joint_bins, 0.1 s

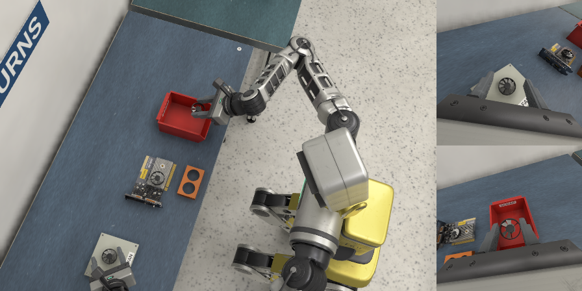R joints 79 54 -67 132 -134 89 70, 477 -184 131, 77 1 -64, 2 -100 0, 43. L joints 48 62 -37 82 -74 59 -46, 570 323 58, 54 -61 -58, -75 -67 0, 64. Torso joints 217. Base. Camera 275 449 1377, 8 -39 -92, -94 -32 6

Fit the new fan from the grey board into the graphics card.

128 128 128 128 128 128 128 59 125 127 128 128 128 125 126 148 128 128 128 128
